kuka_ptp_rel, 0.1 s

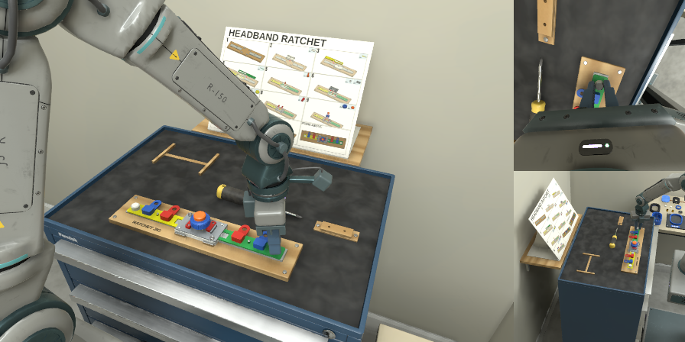R joints 7 14 -22 126 3 37 37, 411 -191 42, 4 -9 -99, -92 -38 0, 16. Torso joints 551. Base. Camera -39 -368 538, 74 35 -57, 43 -90 0

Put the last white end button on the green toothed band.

PTP_REL {A1 -0.18, A2 -0.61, A3 -0.16, A4 -0.15, A5 -0.34, A6 0.70, A7 0.24}
GRIP(0.0)
